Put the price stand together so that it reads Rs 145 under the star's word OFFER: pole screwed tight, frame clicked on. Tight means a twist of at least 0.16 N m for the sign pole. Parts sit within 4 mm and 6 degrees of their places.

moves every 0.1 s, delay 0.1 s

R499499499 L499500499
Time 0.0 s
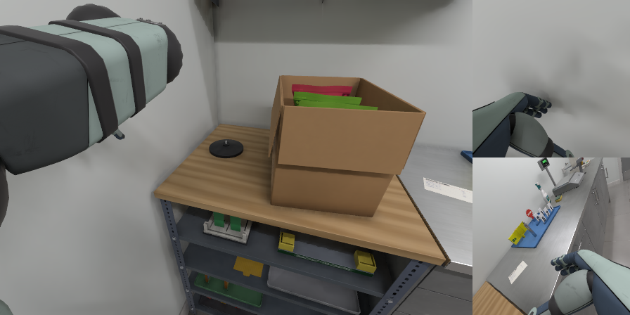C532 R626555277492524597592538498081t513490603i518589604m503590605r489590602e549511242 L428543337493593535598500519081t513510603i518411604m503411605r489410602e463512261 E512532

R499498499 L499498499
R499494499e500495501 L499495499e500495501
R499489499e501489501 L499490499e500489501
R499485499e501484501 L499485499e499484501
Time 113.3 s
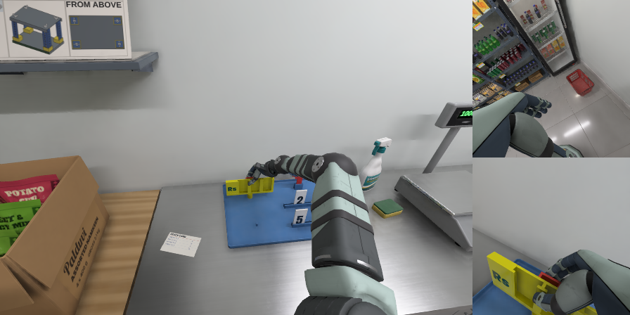C533 R511642424445583494489500599019t513521604i517552605m503553605r489553603e551570340 L389531167470593521471470591081t513510603i518411604m503411605r489410602e443513217 E453533

hold
R500498497
R500497497
hold
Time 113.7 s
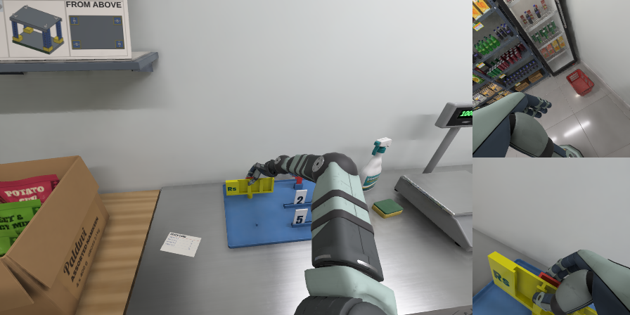C533 R511642424445583494489500599019t513521605i517552605m503553605r489552602e551569340 L389531167470593521471470591081t513510603i518411604m503411605r489410602e443513217 E453533

hold
R499490498
R499482497
R499476495t500521493m501494498r501496499
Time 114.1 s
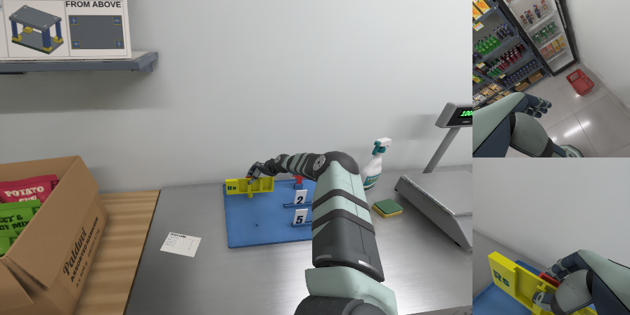C533 R510638424445583494489500599019t513521605i517552605m503552605r489552602e552567339 L389531167470593521471470591081t513510603i518411604m503411605r489410602e443513216 E453533

R498472493
R495465487
R492460480
R490456475
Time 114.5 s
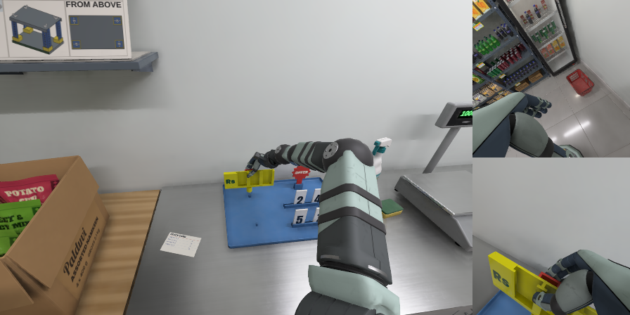C533 R508625419445583494489500599019t513521604i517553606m503552606r489552603e554555334 L389531167470593521471470591081t513510603i518411604m503411605r489410602e443513216 E453533

R489453473
R489451472
R489452472e490458474
R490452472e479457472
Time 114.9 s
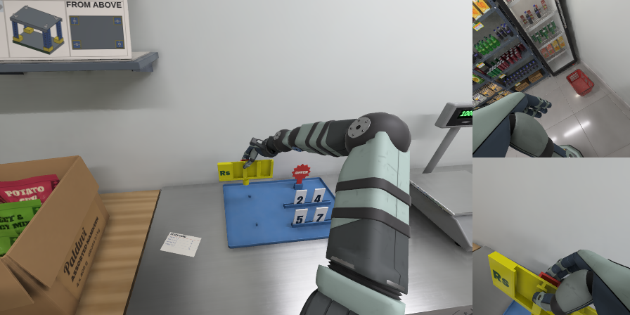C533 R504605408445583494489500599019t513521604i517553606m503552606r489552603e554537324 L389531167470593521471470591081t513510603i518411604m503411605r489410602e443513217 E453533

R489452472e475460470
R489452472499500500500e475464468
R489451472e471468467
R490451472500500500500e467472467
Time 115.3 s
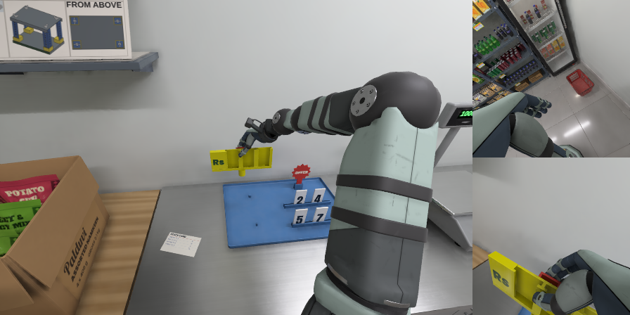C533 R499584396445583494489501599019t513521604i517553606m503552606r489552603e543521309 L389531167470593521471470591081t513510603i518411604m503411605r489410602e443513217 E453533

R490452473e465477467
R489452473e467482469
R489453473e470488471
R490455475e475492474
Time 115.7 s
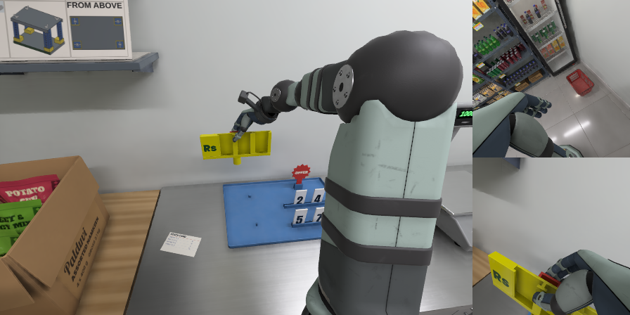C533 R494564385445583494489500599019t513521604i517553606m503552606r489552603e529512295 L389531167470593521471470591081t513510603i518411604m503411605r489410602e443513217 E453533

R492461478e481495480
R495471484t499520494e488497487
R498481490e493498492
R500490495e497499497
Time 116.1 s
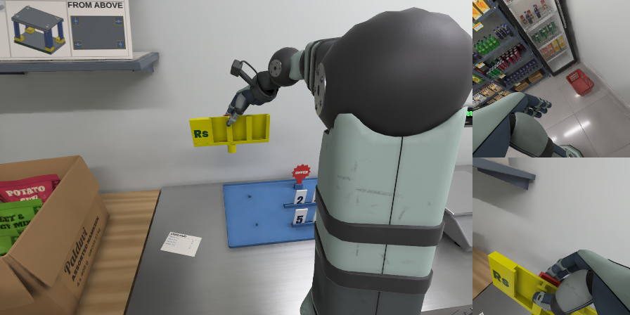C533 R491551378445584493489501599019t513521604i517552606m503552606r489552603e523510289 L389531167470593521471470591081t513510603i518411604m503411605r489410602e444513217 E453533

hold
hold
hold
hold
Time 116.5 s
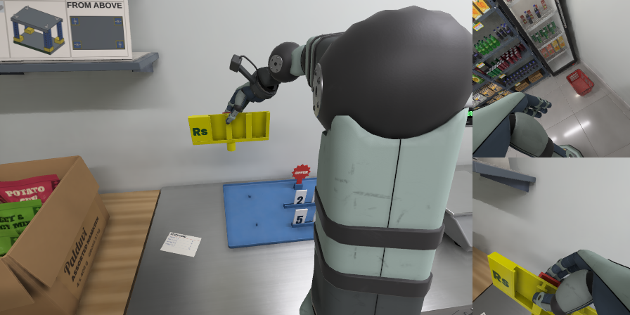C533 R491551378445583493489501599019t513521605i517552605m503552606r489552603e523510288 L389531167470593521471470591081t513510603i518411604m503411605r489410602e443513217 E453533

hold
hold
R501500499
hold
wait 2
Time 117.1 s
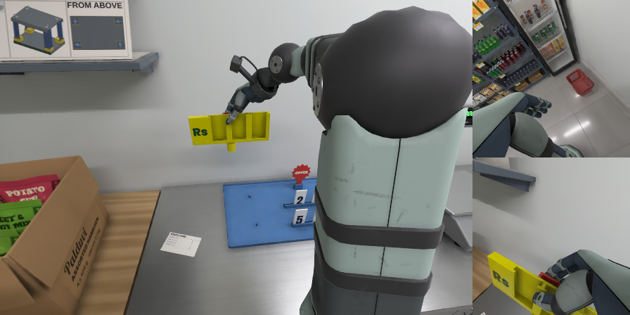C533 R491551378445583493489501599019t513521605i517552605m503552606r489552603e523510288 L389531167470593521471470591081t513510603i518411604m503411605r489410602e443513217 E453533

B501503502
B506510507
B512521514
R495498497 B518533522
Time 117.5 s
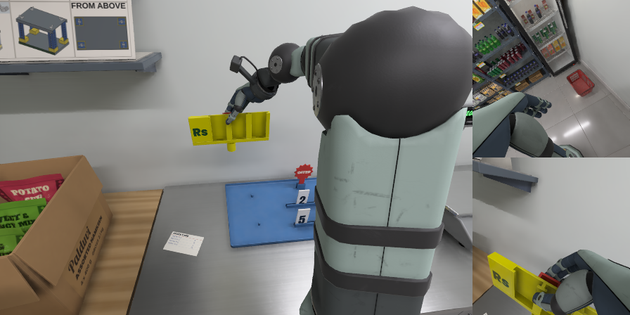C533 R490551378445583493489501599019t513521605i517552605m503552606r489552603e520510288 L388530167470593521471470591081t513510603i518411604m503411605r489410602e440513216 E453533

Rt498521493 B522542529
B526549533
B528554536
B530556538
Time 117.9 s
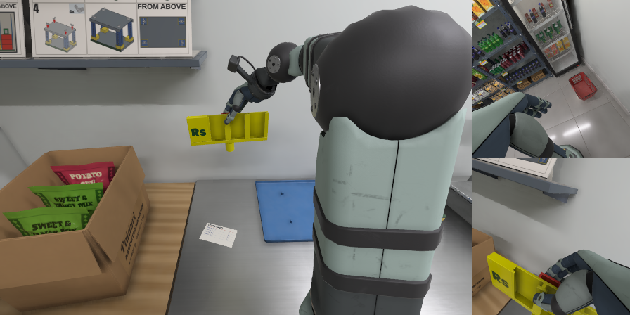C533 R491551378446584493488501599019t512521604i517552605m503553606r489552603e523510288 L388531167471593521471470591081t513510603i518411604m503411605r489410602e443513216 E453533

B529556538
B527553536
B525548532
B522540527
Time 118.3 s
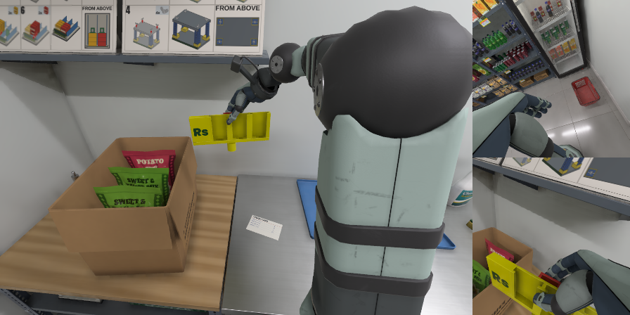C533 R492551378445584493489501599019t512521604i517552605m503553606r489552603e524510288 L389531167471593521471470591081t513510603i518411604m503411605r489410602e445513217 E453533

B517531521
B511520514
B505509506
Rt500521493i500489496r500495498 B505503504
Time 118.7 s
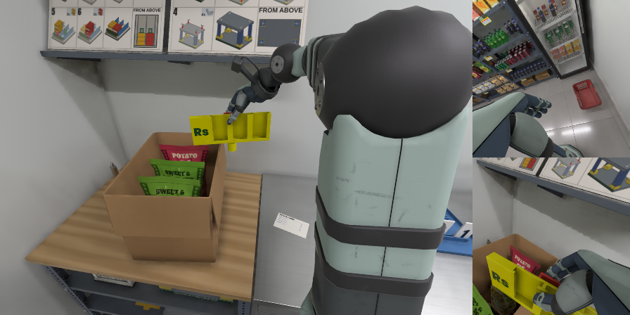C533 R493551378446584493489501599019t512521604i517552605m503553606r489552603e526510289 L390532167471593521471470591081t513510603i518411604m503411605r489410602e447513218 E453533

B512503507
B522507514
B532511520
B540514525
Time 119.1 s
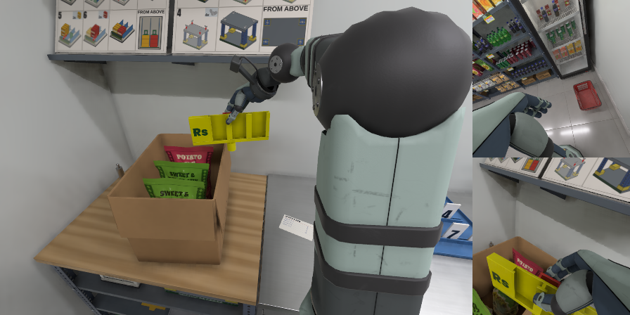C533 R490551378445583493489501599019t512521604i517552605m503552606r489552602e519511289 L388530167470593521471470591081t513510603i518411604m503411605r489410602e440513218 E453533

B546517528
B550519531
B553519532
B553519532
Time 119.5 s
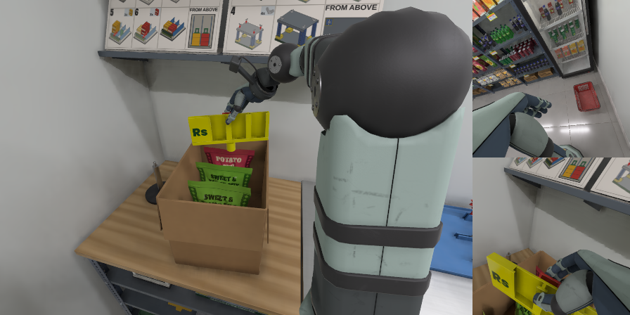C533 R491551378445584493488501599019t512521604i517552605m503552606r489552602e524510289 L389531167471593521471470591081t513510603i518411604m503411605r489410602e444513217 E453533

B552519532
B548517530
B543515527
B537513523
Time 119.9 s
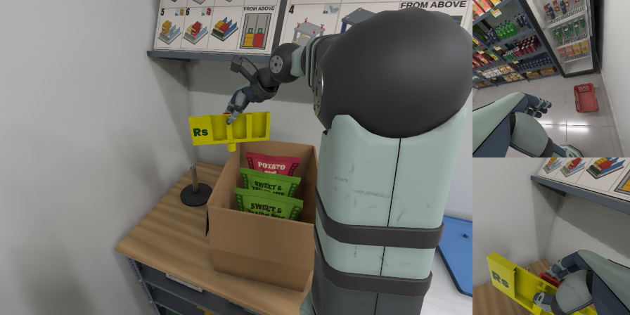C533 R492551378446584493488501599019t512521604i517552605m503552606r489552602e524510288 L389531167471593521471470591081t513510603i518411604m503411605r489410602e445513216 E453533

B529511518
B519507512
B509503506
hold
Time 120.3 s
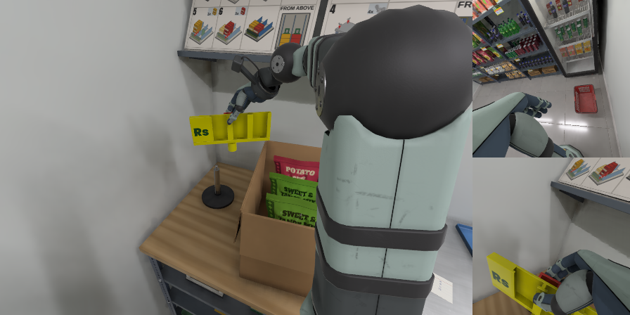C533 R492551377446584493489501599019t512521604i517552605m503552606r489552602e525510287 L389531167471593521471470591081t513510603i518411604m503411605r489410602e446513216 E453533

hold
Rt501521494
hold
hold
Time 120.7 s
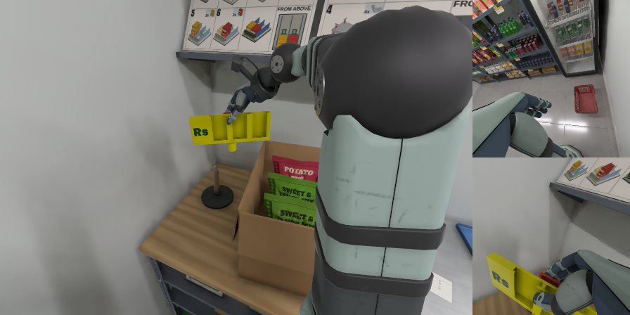C533 R491551378445583493489501599019t513521605i517552605m503552606r489552602e522510289 L389531167470593521471470591081t513510603i518411604m503411605r489410602e443513217 E453533

hold
hold
hold
hold
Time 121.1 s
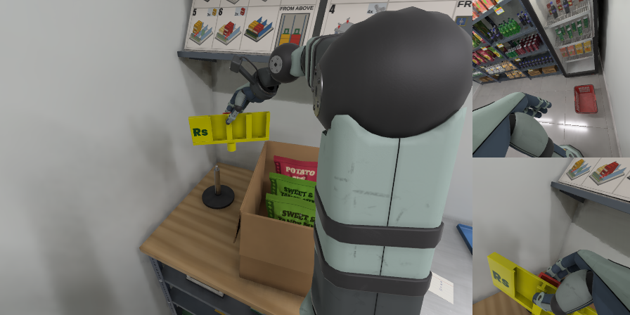C533 R491551378445583493489501599019t513521605i518552605m503552606r489552602e523510288 L389531167471593521471470591081t513510603i518411604m503411605r489410602e444513217 E453533

R498501506500501500500e493503509
R492505516500503500500e485507517
R487511526500505500500e478511524
R484514532500507501500e479513527
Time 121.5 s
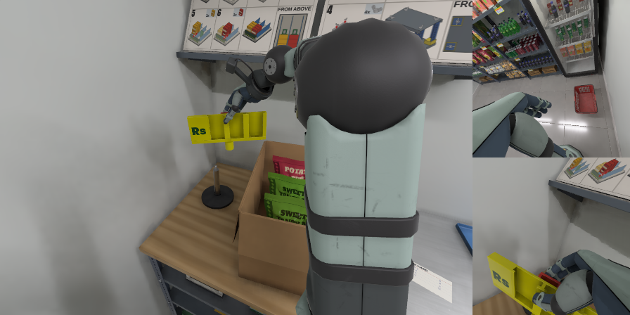C533 R488554385445583495492501600019t513521605i518552605m503552606r489552602e517513295 L388531167470593521471470591081t513510603i518411604m503411605r489410602e443513218 E453533

R487518536500509501500 L500500499
R492521537500510501500
R495525538501511501500
R497529539501513501500
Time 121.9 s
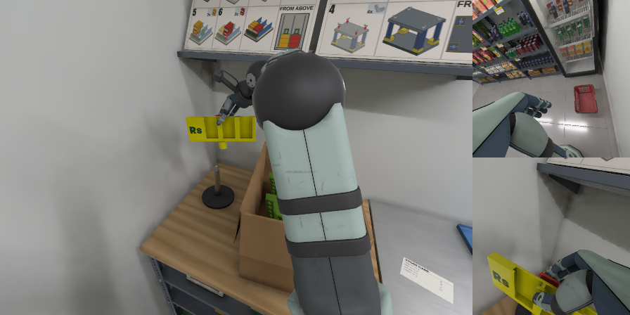C533 R483563401444583503507501600019t513521605i518552605m503552606r489552602e512520306 L389531167470593521471470591081t513510603i518411604m503411605r489410602e444513217 E453533

R497532539500513501500
R497534538500513501500
R498537535501512501500
R499538531501511501500
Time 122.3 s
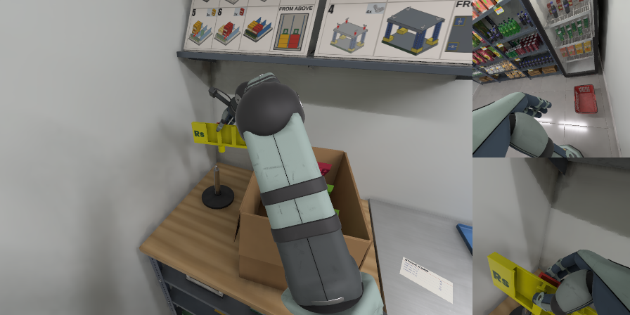C533 R482579419444582513525502597019t513521605i518552605m503552606r489552602e508530318 L389531167470593521471470591081t513510603i518411604m503411605r489410602e444513217 E453533

R500535522500509501500
R501532513500506501500
R500525504501503500500
R501517499501502500500
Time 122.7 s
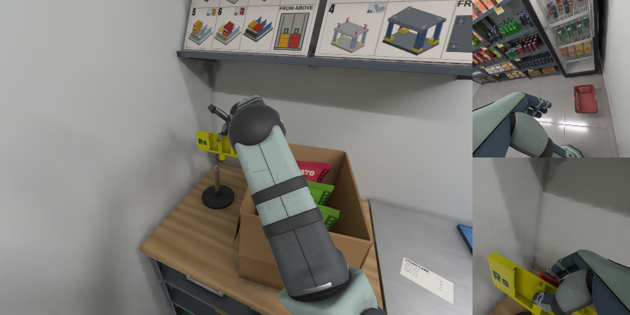C533 R482593426445581518534502594019t513521605i518552605m503552606r489552602e505538324 L389531167470593521471470591081t513510603i518411604m503411605r489410602e444513216 E453533

R500507497
hold
hold
hold
R493500498
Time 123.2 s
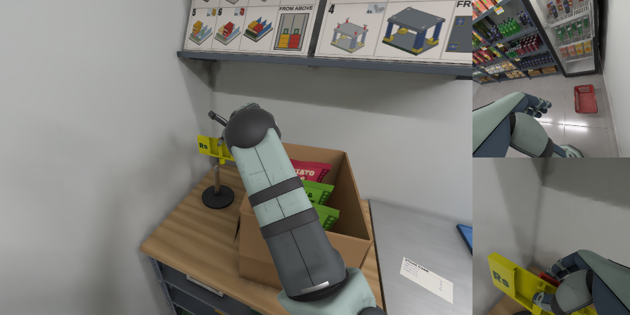C533 R482595426445581519535502594019t513521605i518552605m503552606r489552602e504539325 L389531167470593521471470591081t513510603i518411604m503411605r489410602e444513217 E453533

R486501498
R484501497
R486501497500500500500
R492500497
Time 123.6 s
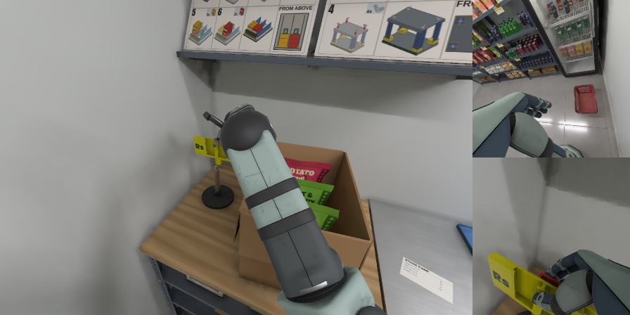C533 R476596426445581519535502594019t513521605i518552605m503552606r489552602e501541324 L389531167470593521471470591081t513510603i518411604m503411605r489410602e444513217 E453533

hold
hold
hold
R501499499
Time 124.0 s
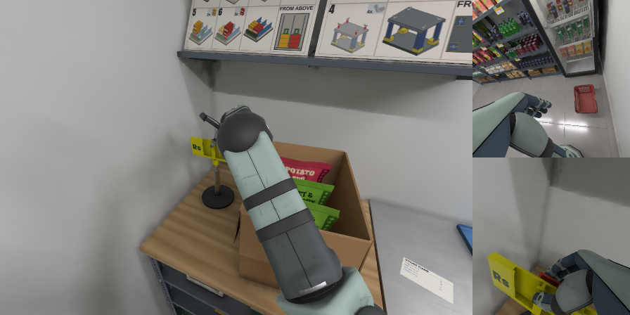C533 R475597426445581518535502594019t513521605i518552605m503552606r489552602e501541324 L389531167470593521471470591081t513510603i518411604m503411605r489410602e444513217 E453533

R501501499
R501503498
R501504498
R501504498
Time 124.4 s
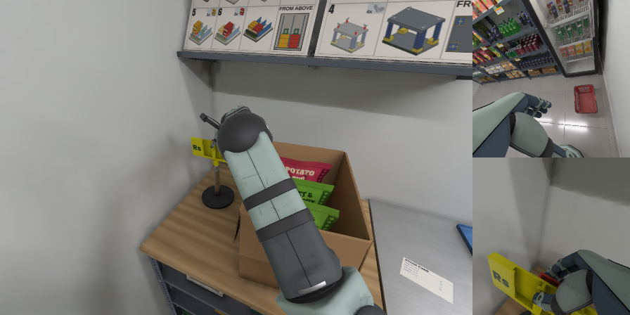C533 R475598426445581518535502594019t513521605i518552605m503552606r489552602e501541325 L389531167470593521471470591081t513510603i518411604m503411605r489410602e444513217 E453533

R501504499
R501504499
R501503498
R501504498
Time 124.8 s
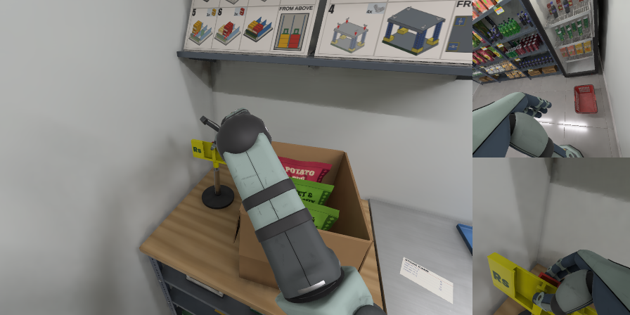C533 R475600426445581518535503594019t513521605i518552605m503552606r489552602e500542325 L389531167470593521471470591081t513510603i518411604m503411605r489410602e444513217 E453533

R500504498t500522493i500490497m500495498r501496499
R501504498
R501503498
R501504499
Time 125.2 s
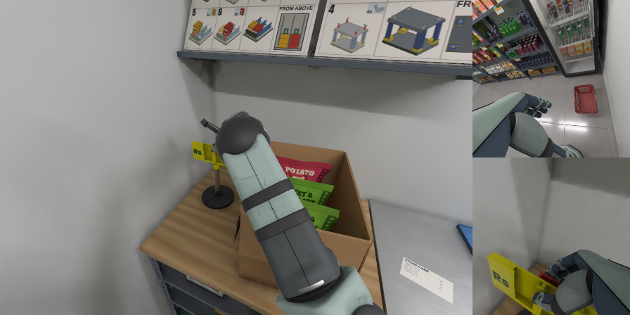C533 R475603426445581518535502594019t513521605i518552606m503552606r489552603e500543326 L389531167470593521471470591081t513510603i518411604m503411605r489410602e444513217 E453533

R500504499
R500503498
R500503498
hold
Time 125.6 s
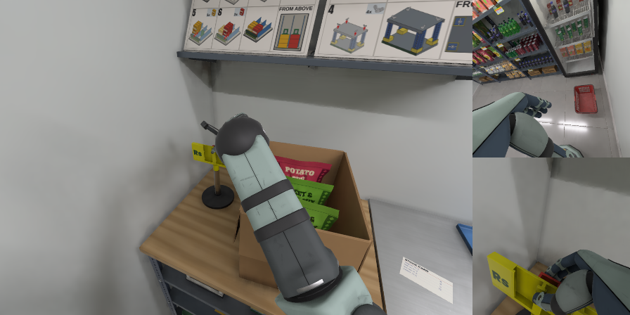C533 R475604426444581519535502594019t513521605i518552606m503552606r489552603e500544326 L389531167470593521471470591081t513510603i518411604m503411605r489410602e444513217 E453533

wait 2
R500501499t500516495i499492497m500496498r501497499
R501499499t500506499i500497500m500499500r500499500
R501497499t500499500i500501500m500501500r500501500
R502494499
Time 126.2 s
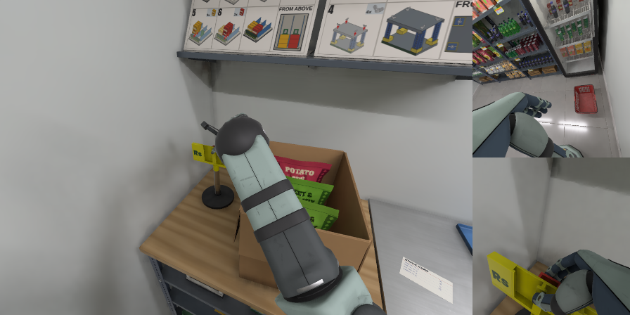C533 R475604426445581518535503594021t513519605i518553606m503553606r490552603e500543326 L389531167470593521471470591081t513510603i518411604m503411605r489410602e444513217 E453533

R504485498i500501500m500501500r500501500
R506477497t500500499i500501500m500501500r500501500
R506476496t500498500i500503500m500503500r500503500
R505481496t500495500i500508500m500508500r500508500
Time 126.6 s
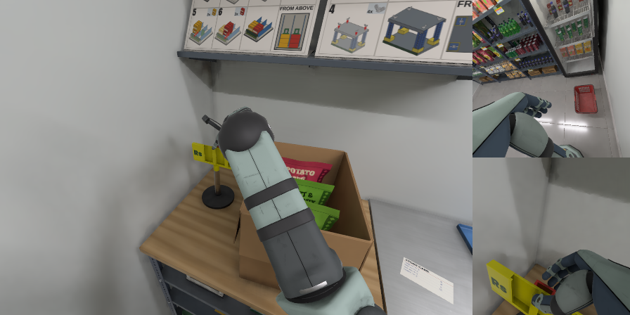C533 R477596425445581519535502594024t513518604i518555606m503555606r490554603e502539324 L389531167470593521471470591081t513510603i518411604m503411605r489410602e444513217 E453533

R503489498t500493500i500511500m500510500r500512499
Rt500491500i500511500m500511500r500512499
Rt500492500i500510500m500510500r500511500
Rt500495500i500506499
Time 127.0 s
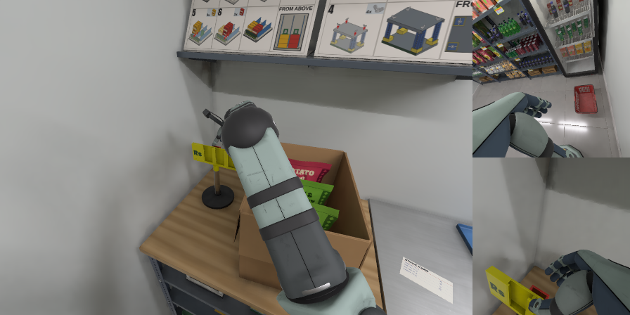C533 R478594425445581519535502594046t513509605i518568606m503567606r489568602e503538324 L389531167470593521471470591081t513510603i518411604m503411605r489410602e444513217 E453533

Rt500499500r500503500
hold
Rt500499501i500503501m500501500r500499500
Rt500493500i500509501m501506500r500487496
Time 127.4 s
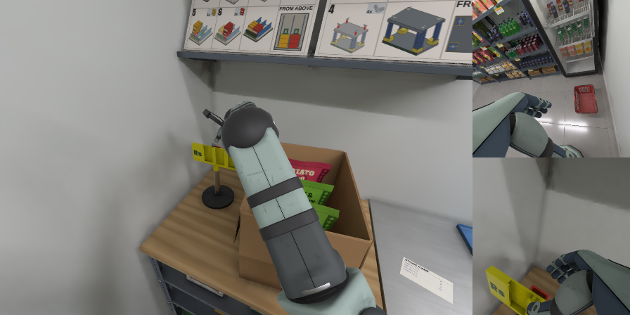C533 R478594425445581519535502594051t513507605i518571605m503571606r489571602e503538324 L389531167470593521471470591081t513510603i518411604m503411605r489410602e444513217 E453533

Rt500487499i501513500m502513500r501468481
Rt500485498i502512499m502516500r502466465
Rt500488498i501508498m501513499r503478462
Ri501506499
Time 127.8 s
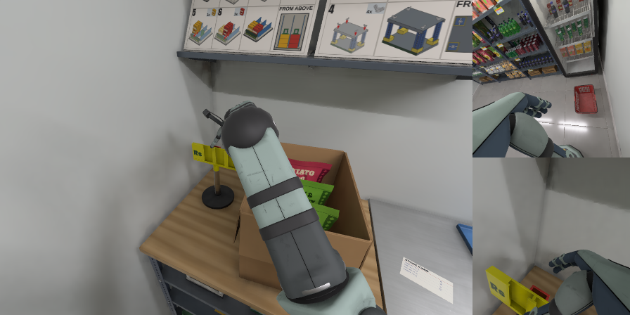C533 R478594425445581518535502594081t513492604i520586605m505587606r492534569e503538324 L389531167470593521471470591081t513510603i518411604m503411605r489410602e444513217 E453533

hold
Rt500499500r500500495
Rr500501497
hold
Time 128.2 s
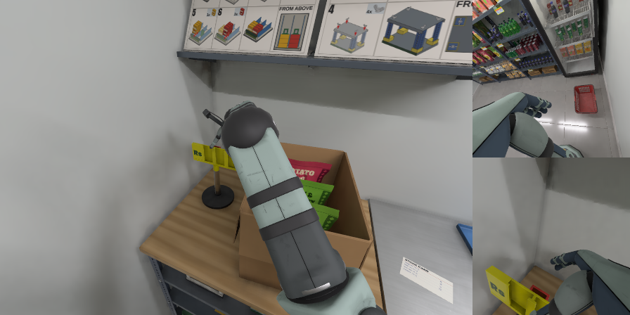C533 R478594425445581519535502594081t512489603i520590604m505590605r492533556e503538324 L389531167470593521471470591081t513510603i518411604m503411605r489410602e444513217 E453533

Rr500501499
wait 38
R502490494t500504501i500496501m500499500
R503480490t500509501i500493501m500495500
R505468485t500512501i500490501m500492500
